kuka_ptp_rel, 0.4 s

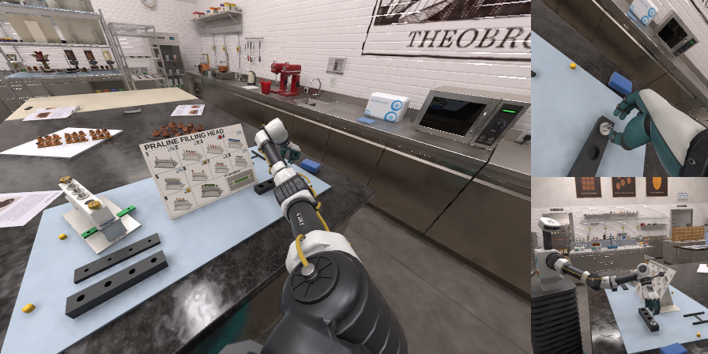R joints 49 55 45 0 -91 68, 352 -791 112, 0 1 -100, -33 -94 -1, 29, tips 15 25 125, 24 68 125, 7 68 126, -10 40 66, -21 39 60. Torso joints 346. Base. Head -58 34. Camera 56 -82 563, 41 -70 -58, -85 -53 3

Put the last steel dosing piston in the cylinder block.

PTP_REL {A1 0.07, A2 -0.24, A3 -1.15, A4 -0.36, A5 0.63, A6 0.61}
GRIP(28.9)
